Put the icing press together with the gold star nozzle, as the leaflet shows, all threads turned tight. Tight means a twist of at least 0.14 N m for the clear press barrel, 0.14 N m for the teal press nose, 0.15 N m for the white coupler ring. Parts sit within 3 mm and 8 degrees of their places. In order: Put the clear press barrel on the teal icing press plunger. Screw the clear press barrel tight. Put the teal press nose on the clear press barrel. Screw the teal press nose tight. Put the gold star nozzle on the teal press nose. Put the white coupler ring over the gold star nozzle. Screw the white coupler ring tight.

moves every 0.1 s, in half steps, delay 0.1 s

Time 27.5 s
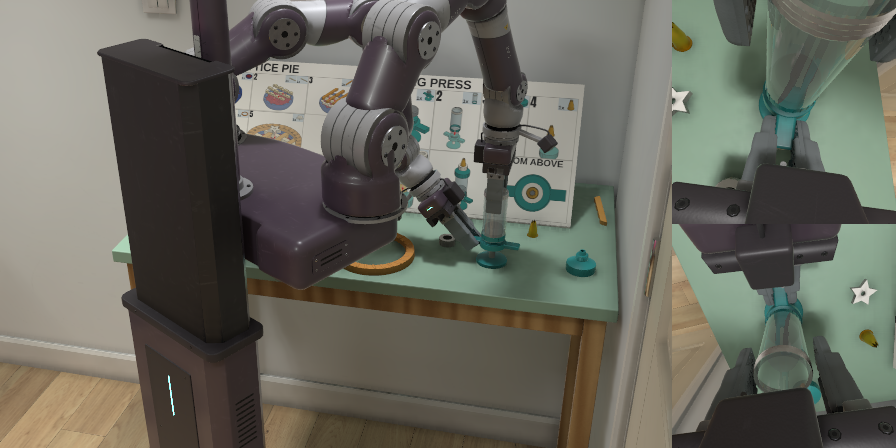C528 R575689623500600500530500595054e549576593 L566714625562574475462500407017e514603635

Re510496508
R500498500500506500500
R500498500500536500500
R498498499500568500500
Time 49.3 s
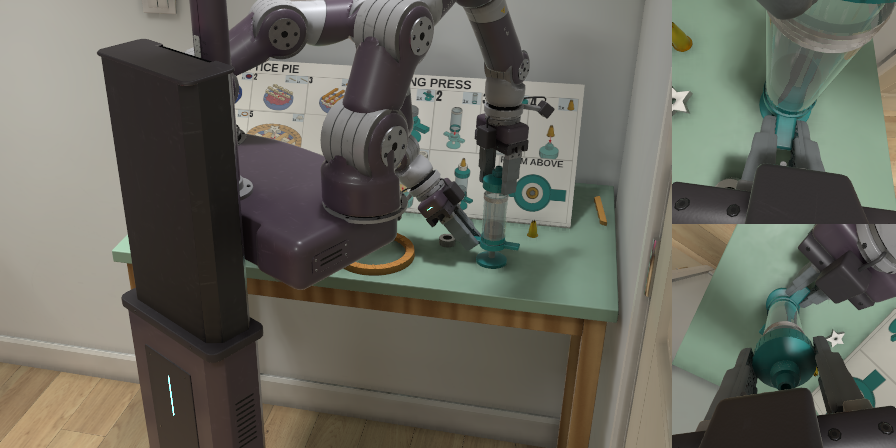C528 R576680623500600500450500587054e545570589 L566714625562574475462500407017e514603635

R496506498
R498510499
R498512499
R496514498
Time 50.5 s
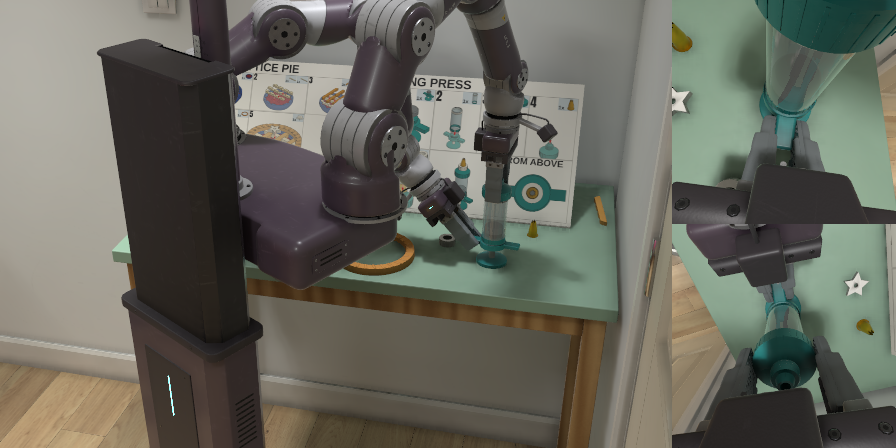C528 R575684623500600500547500588054e547573590 L566714625562574475462500407017e514603635

R498500499498612499500
R498500499498614499500
R498500499498614499500
R498498499498612499500
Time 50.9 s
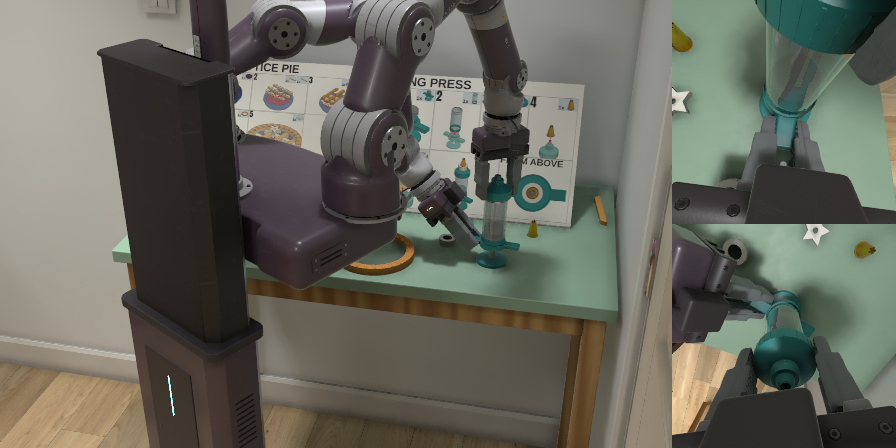C528 R575684623500600500598500521054e546573590 L566714625562574475462500407017e514603635

R498498499500612500500
R498498499500612500500
R498498499500612500500
R496498498500612500500
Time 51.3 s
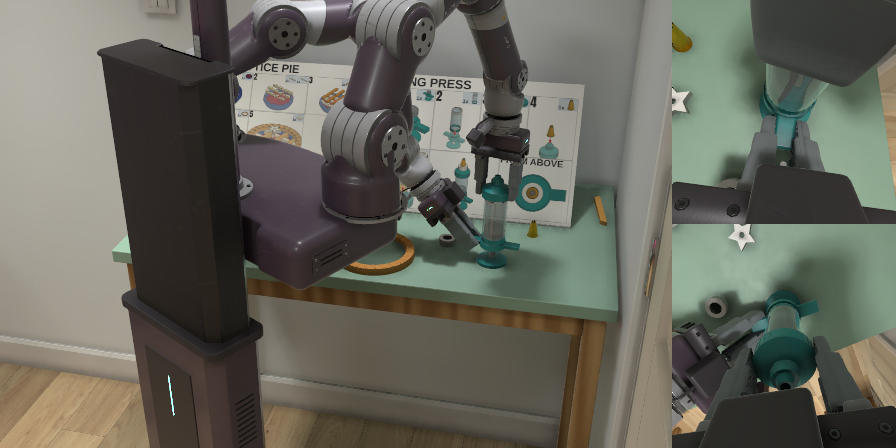C528 R575684623500600500580500440054e546573590 L566714625562574475462500407017e514603635

R496498500500614500500
R497498501498614499500
R497498501500612500500
R498498499500612500500
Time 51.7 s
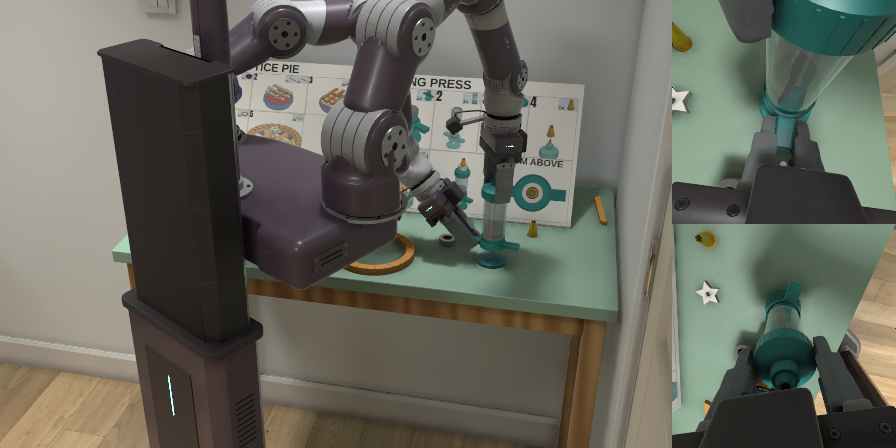C528 R575684623500600499517499401054e546573590 L566714625562574475462500407017e514603635

R498498499500612500500
R497496501498612499500
R497496501498614499500
R497496501499614497500
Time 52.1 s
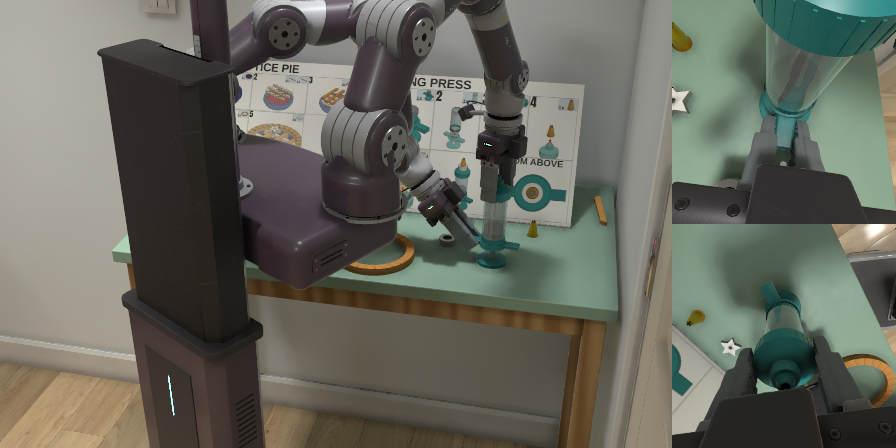C528 R575684623499600499429499430054e547573590 L566714625562574475462500407017e514603635

R498496499499610497500
R498496499500600500500
R498496499500584500500
R497496501498550499500
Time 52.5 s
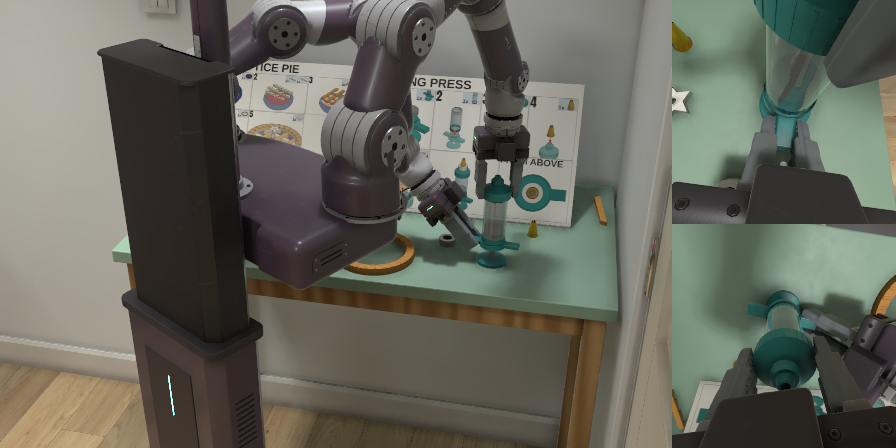C528 R575684623499600500400499502054e547573590 L566714625562574475462500407017e514603635

hold
R497496501500502500500
hold
R498496499500502500510
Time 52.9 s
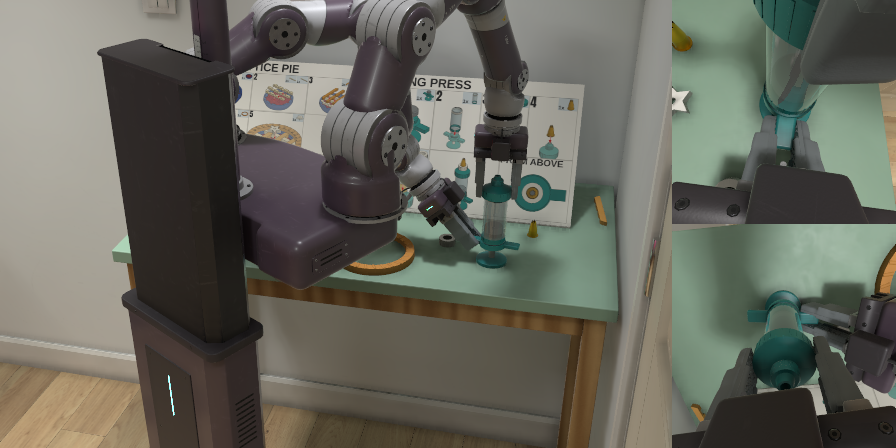C528 R575684623500600500401500516054e547573590 L566714625562574474462500407017e514603635

hold
hold
hold
R498500499500494500500
R498498499500466500500
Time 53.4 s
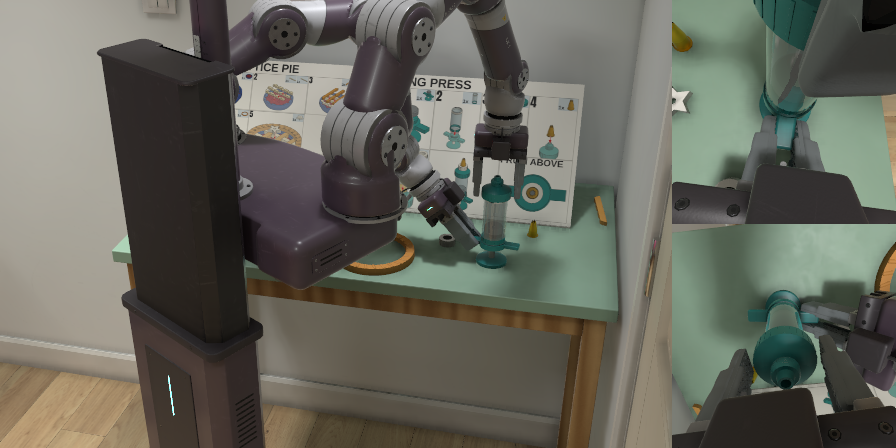C528 R575684623500600500402500517064e547573590 L566714625562574475462500407017e514603635

R496498498500434500500
R496498500502410501500
R497498501502398501500
R498498499502394501500
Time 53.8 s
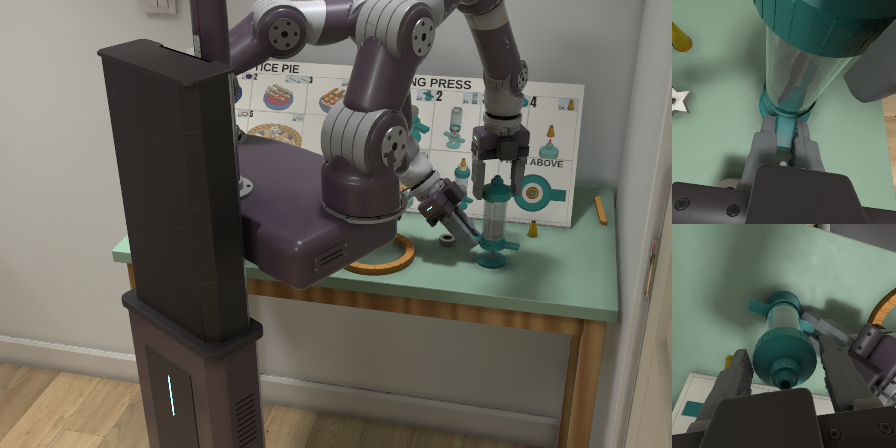C528 R575684623500600499402500483064e547573590 L566714625562574475462500407017e514603635

R498498499502394501500
R498498499502394501500
R498498499500392500500
R498498499500392500500
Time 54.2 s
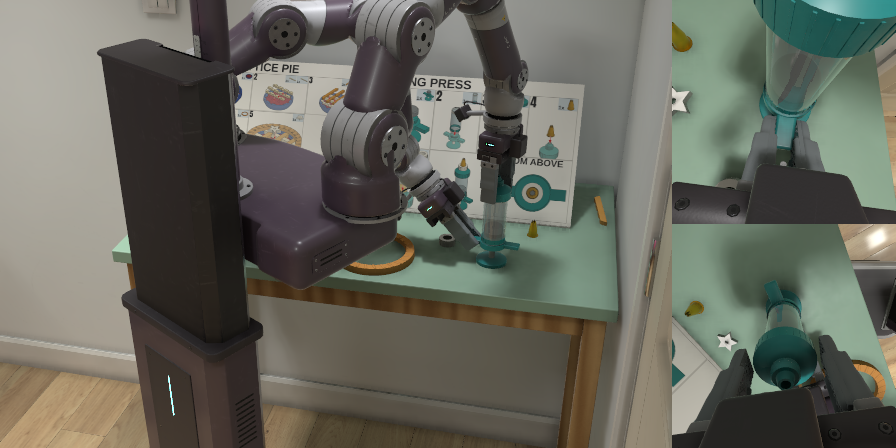C528 R575684623500600500453500412064e546573590 L566714625562574475462500407017e514603635

R498498499501394503500
R498498499501394503500
R498500499500394500500
R497500501500392500500
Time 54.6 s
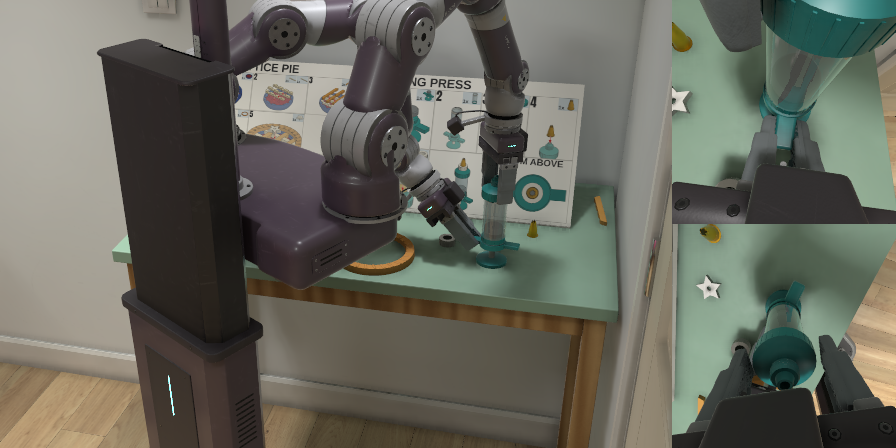C528 R575684623499600500533500405064e547573590 L566714625562574475462500407017e514603635

R497498501502394501500
R498496499502394501500
R498498499500394500500
R498498499500392500500
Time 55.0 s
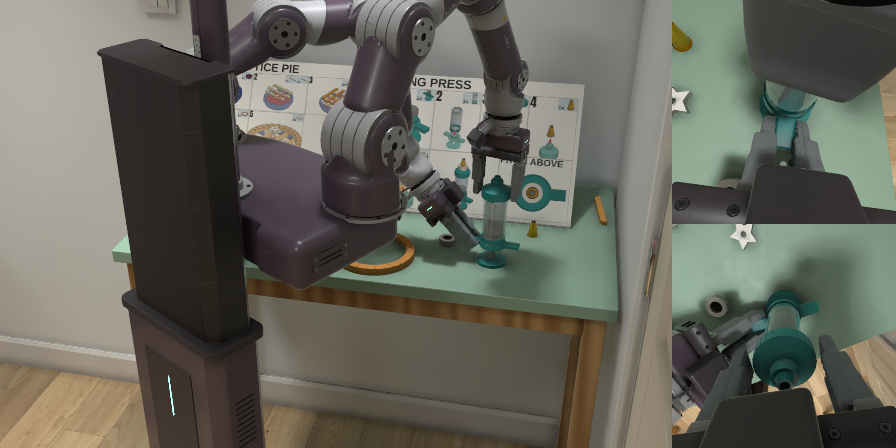C528 R575684623500600500591500459064e547573590 L566714625562574475462500407017e514603635

R498498499502394501500
R498498499502394501500
R496498498500394500500
R497498501500394500500
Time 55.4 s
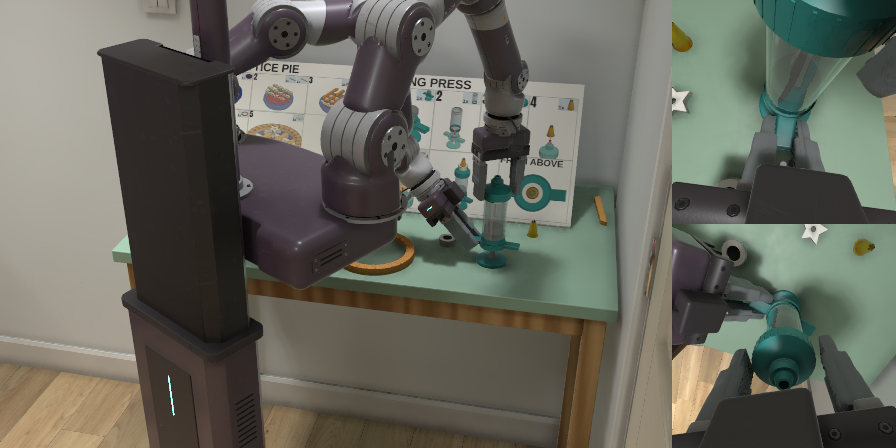C528 R575684623500600500592500539064e547573590 L566714625562574475462500407017e514603635

R497498501502394501500
R498498499502404501500
R498498499500422500488
R498498499500454500500
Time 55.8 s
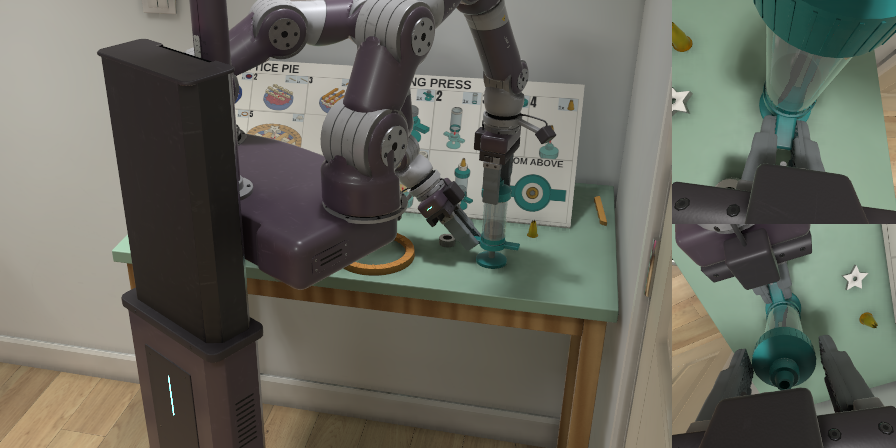C528 R575684623500600500538500593064e547573590 L566714625562574475462500407017e514603635

R498498499500490500500
R498498499500532500500
R497498501500566500500
R497498501498590499500
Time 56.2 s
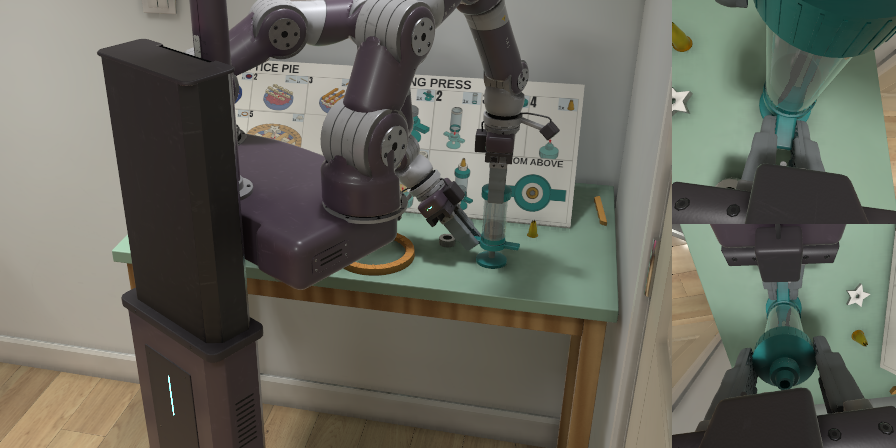C528 R575684623500600500528500596055e547573590 L566714625562574475462500407017e514603635

R498500499498602499500
R498500499499606497500
R498500499499608497500
R497500501498608499500
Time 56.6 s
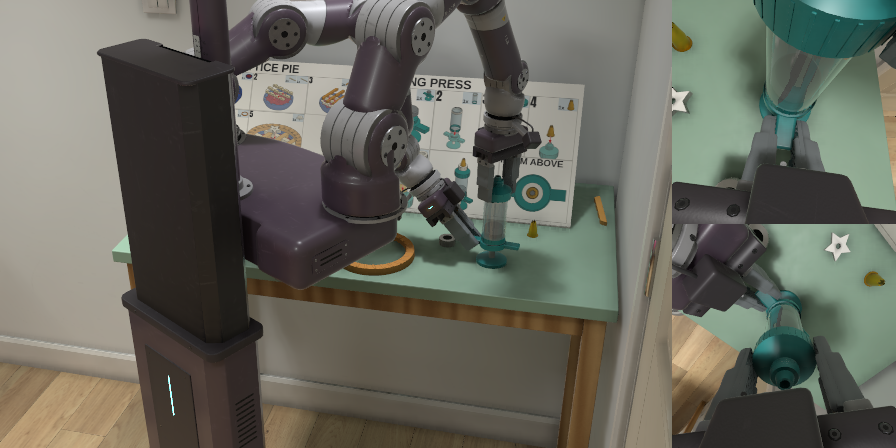C528 R575684623500600500586500552055e546573590 L566714625562574475462500407017e514603635

R497498501498606499500
R498500499498606499500
R498500499501606498500
R498500499501608498500
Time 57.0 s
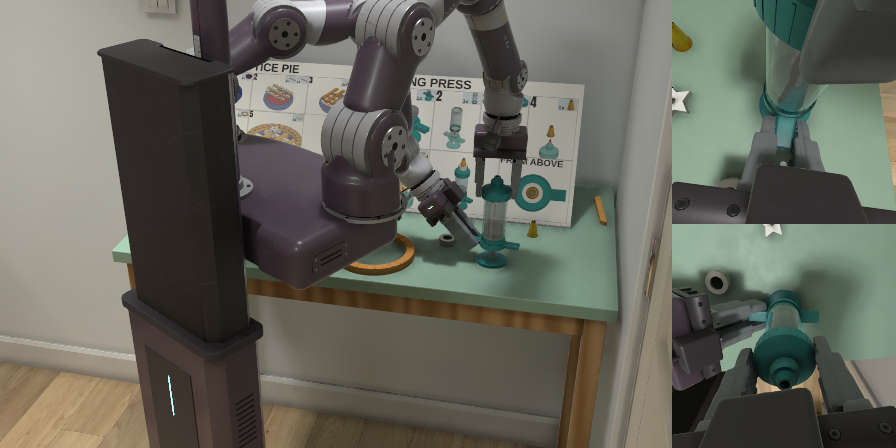C528 R575684623500600499596500473055e546573590 L566714625562574475462500407017e514603635

R498500499498608499500
R498498499498606499500
R497498501499606497500
R498500499499608497500
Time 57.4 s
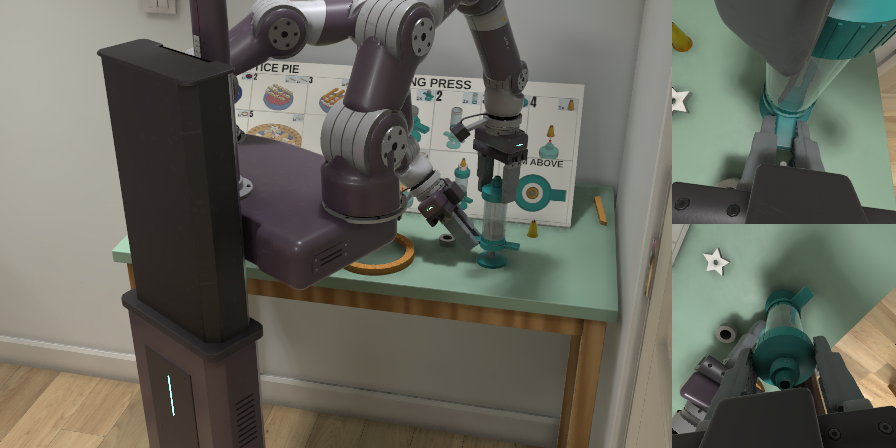C528 R575684623500600499546500411055e547573590 L566714625562574475462500407017e514603635

R498500499500606500500
R498500499500606500500
R498498499498606499500
R498498499498608499500
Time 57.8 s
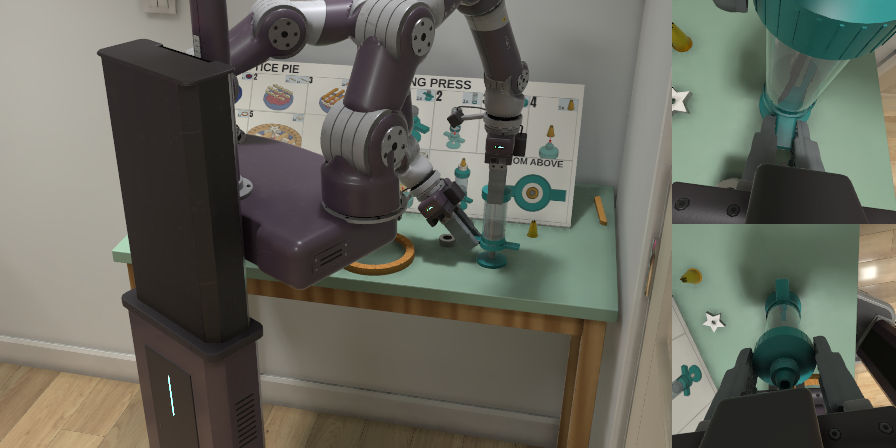C528 R575684623499600500466500406055e547573590 L566714625562574475462500407017e514603635

R498500499498608499500
R498500499498606499500
R498500499498604499500
R498498499498596499500
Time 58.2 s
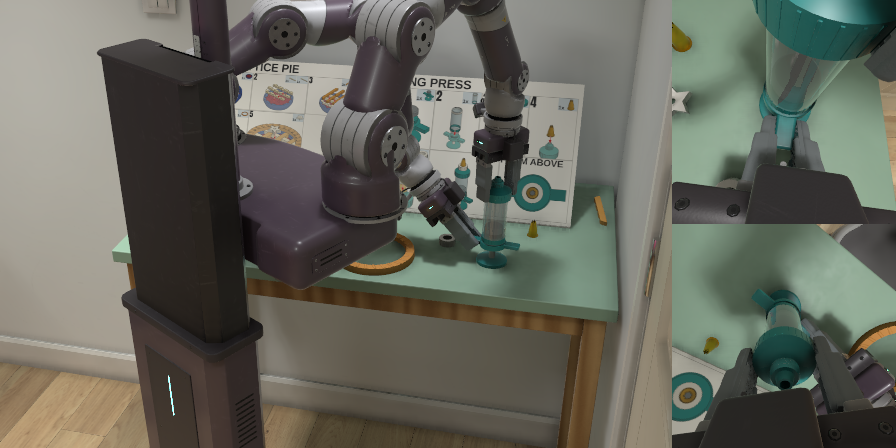C528 R575684623499600500408500460055e547573590 L566714625562574475462500407017e514603635

R498498499498580499509
R497498501498546499500
hold
hold
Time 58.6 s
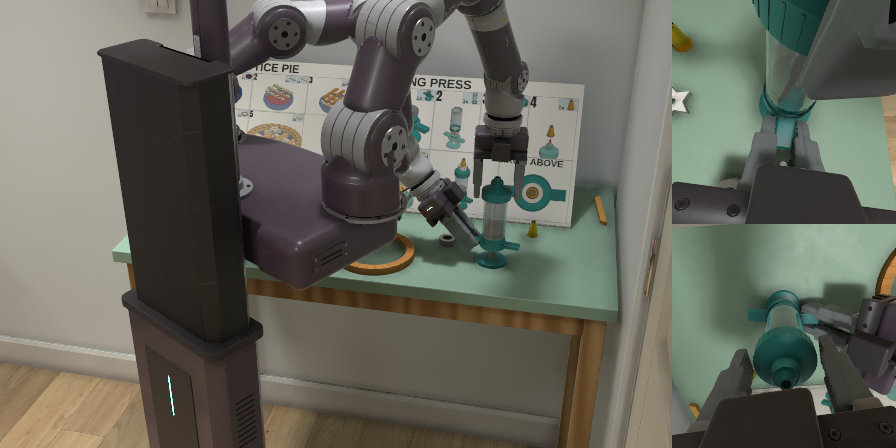C528 R575684623500600500401500515064e547573590 L566714625562574475462500407017e514603635

R498498499500494500500
R498498499500466500500
R498498499500434500500
R496498498502410501500
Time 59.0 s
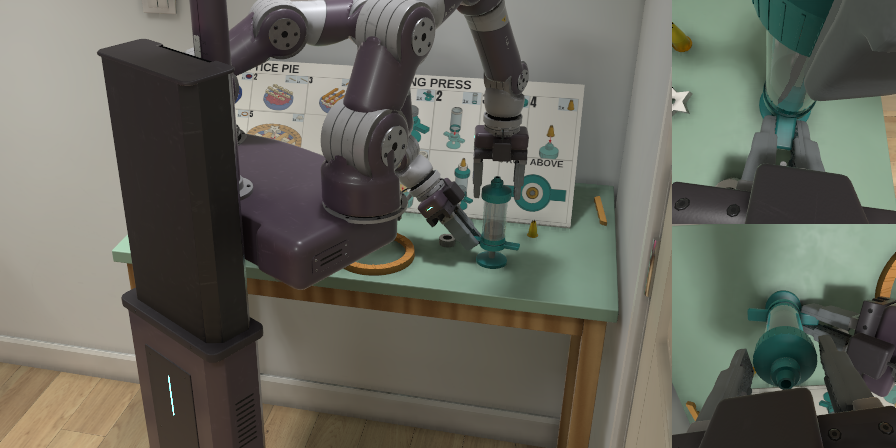C528 R575684623500600499401500512064e547574590 L566714625562574475462500407017e514603635

R496498498502398501500
R497498501502394501500
R497498501502394501500
R498498499500394500500
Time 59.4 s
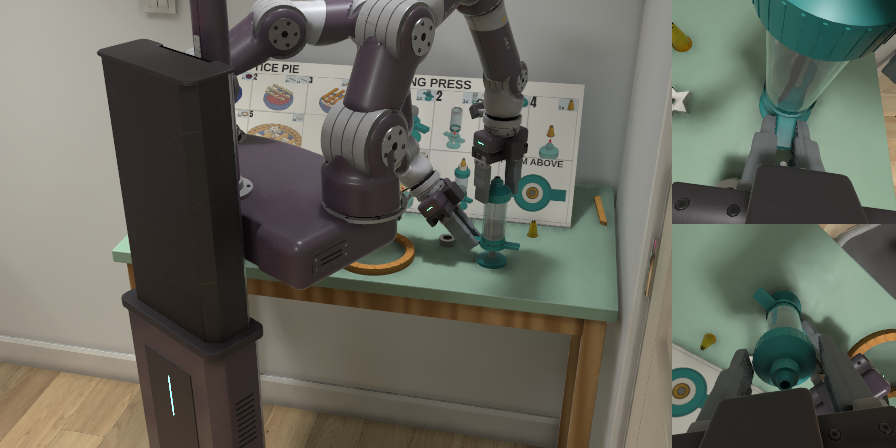C528 R575684623500600500422500437064e546573590 L566714625562574475462500407017e514603635

R498500499499392502500
R498500499501392503500
R498498499502394501500
R498498499502394501500
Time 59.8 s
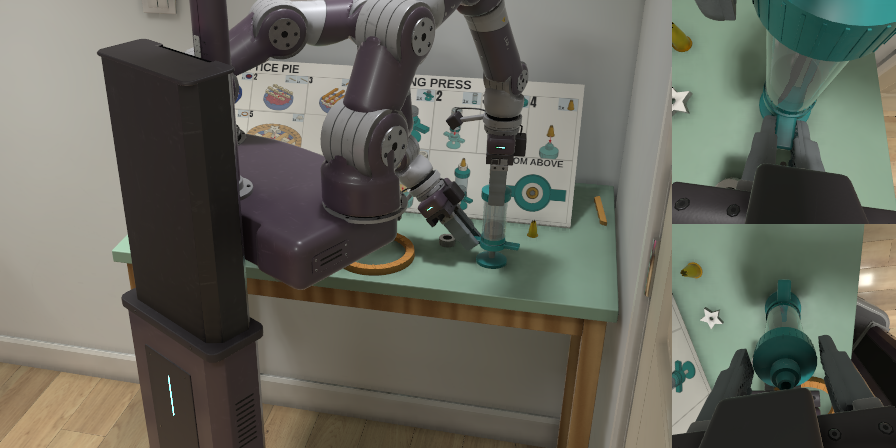C528 R575685623500600500493500400064e547574590 L566714625562574475462500407017e514603635

R497498501500394500500
R497498501500394500500
R498498499502394501500
R498498499502392501500
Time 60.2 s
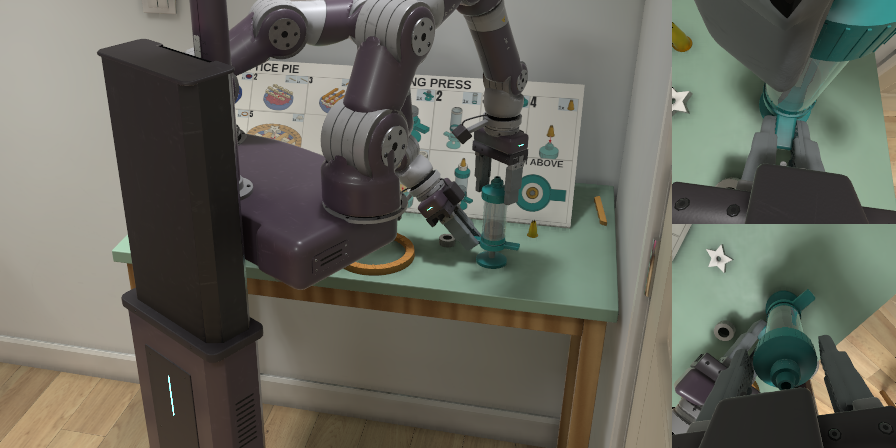C528 R575685623500600500568500426064e547574590 L566714625562574475462500407017e514603635

R498498499500392500500
R496498498500394500500
R497498501499394502500
R497498501500394500500
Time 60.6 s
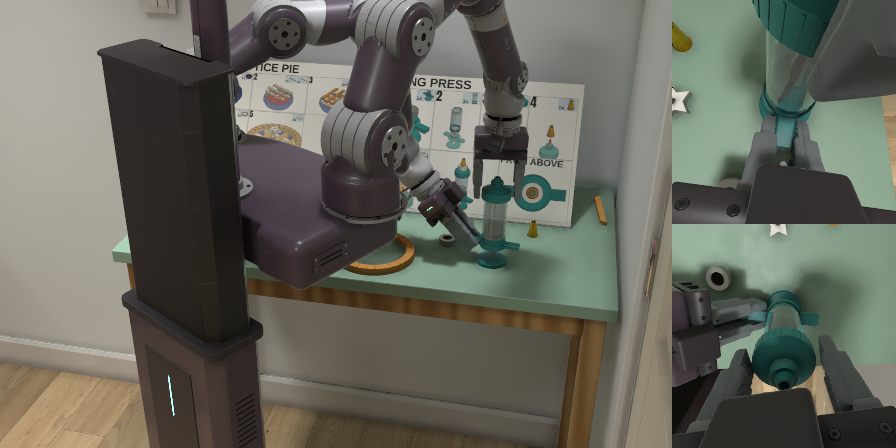C528 R575685623500600500600500499064e547573590 L566714625562574475462500407017e514603635

R498498499502394501500
R498498499502394501500
R498498499502396501500
R498498499500404500500
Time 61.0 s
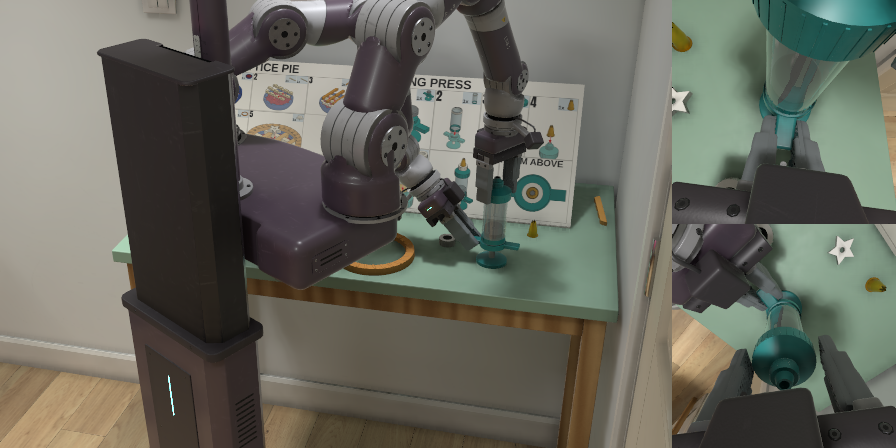C528 R575684623500600500576500565064e547574590 L566714625562574475462500407017e514603635

R498498499500420500489
R497498501500454500500
R497498501500484500500
hold
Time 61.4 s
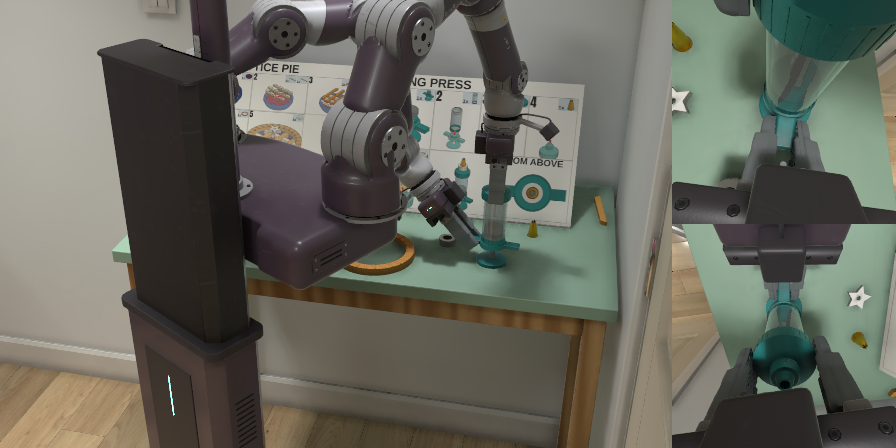C528 R575684623500600499519501598054e547574590 L566714625562574475462500407017e514603635

hold
hold
R498498499500536500500
R498498499501572498500
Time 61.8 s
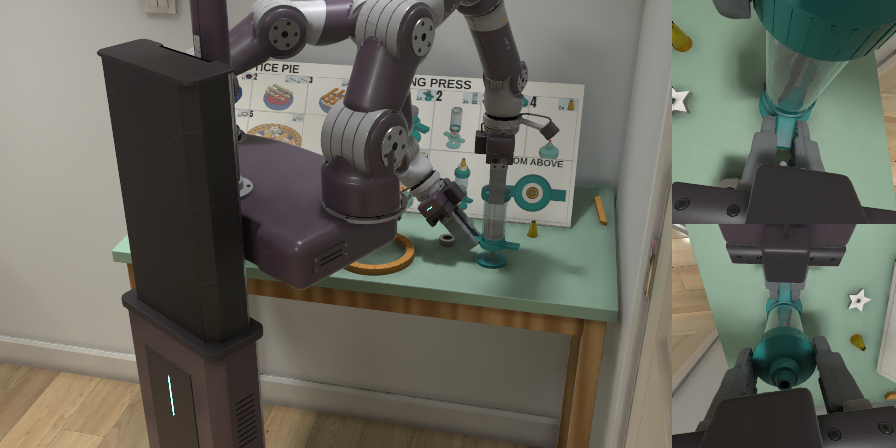C528 R575684623500600499521501598054e547574590 L566714625562574475462500407017e514603635

R498498499501590498500
R498498499498602499500
R497498501498606499500
R497498501499606497500
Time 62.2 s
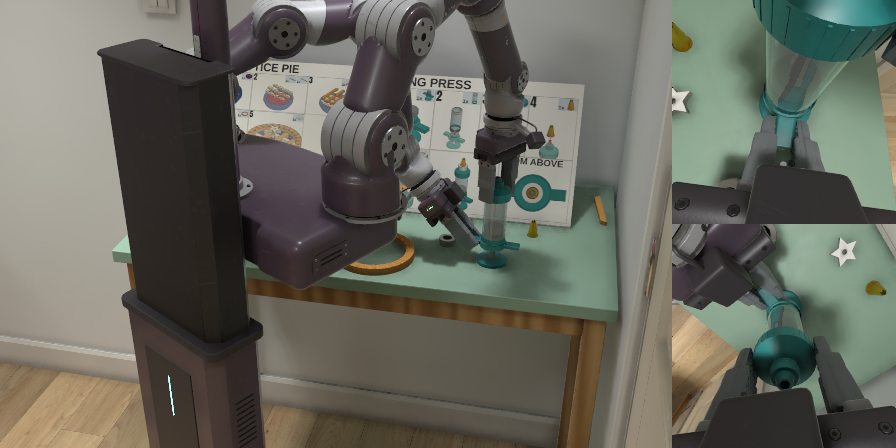C528 R575685623500600499580501560054e547574590 L566714625562574475462500407017e514603635

R497498501499606497500
R498498499500608500500
R498498499500608500500
R498498499499606497500
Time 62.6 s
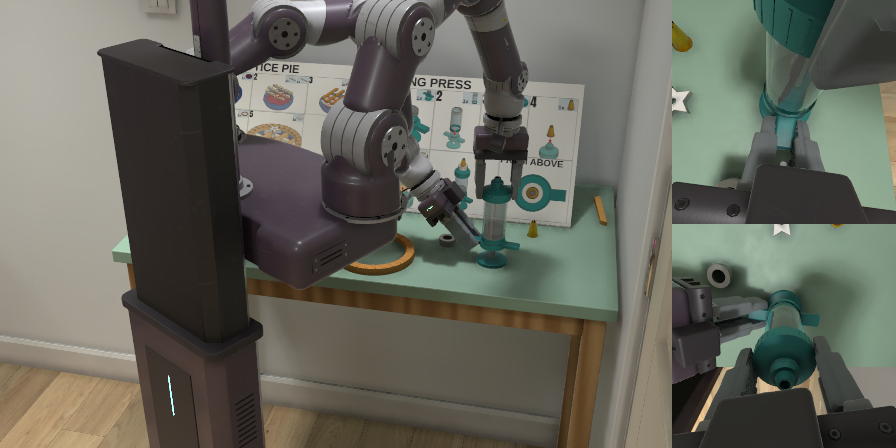C528 R575685623500600500598500482054e547574590 L566714625562574475462500407017e514603635

R497498501499606497500
R497498501498606499500
R498498499500606500500
R498500499501606498500
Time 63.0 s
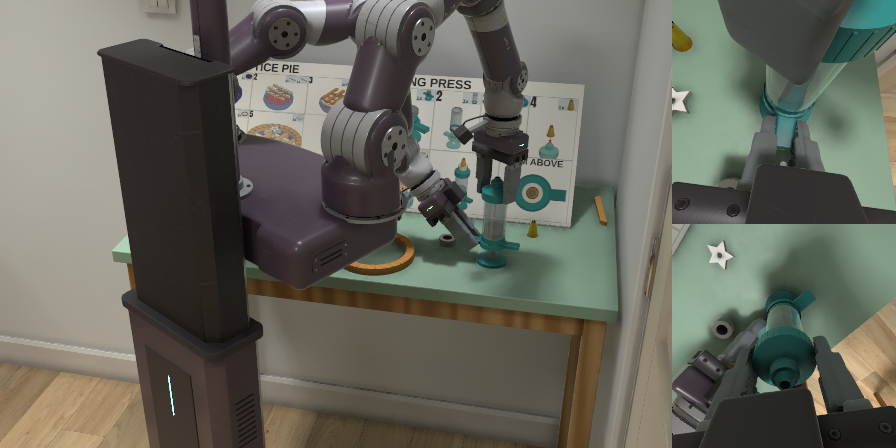C528 R575685623500600499555499416054e547574590 L566714625562574475462500407017e514603635

R498500499499608497500
R498498499498608499500
R498498499498606499500
R498498499498606499500
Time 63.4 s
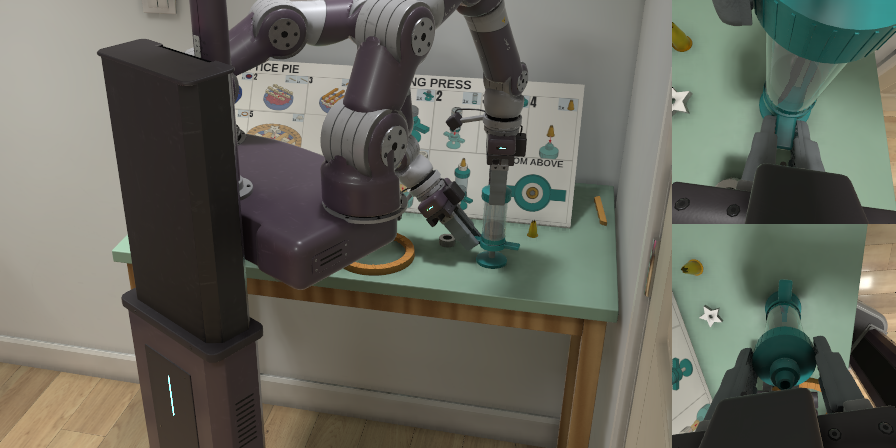C528 R575685623500600500486500401054e547574590 L566714625562574475462500407017e514603635

R498498499499606497500
R498498499499608497500
R498498499498608499500
R498498499498604499500
